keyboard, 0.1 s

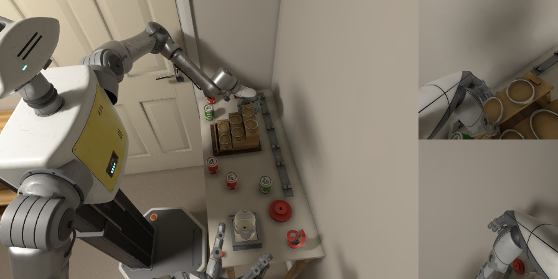R 12 628 165, 54 -1 84, 78 38 -49, 104, tips 9 -10 133, 25 112 135, 7 113 135, -11 113 131. L 96 945 862, 4 100 -5, -100 4 -5, 52, tips 12 -9 134, 26 -77 136, 6 -77 136, -11 -41 63. Base. Camera 1894, -9 80 60, 99 11 0

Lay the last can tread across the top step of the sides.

L> x11 thumb -2 28 5 index 2 -13 3 middle 1 -13 5
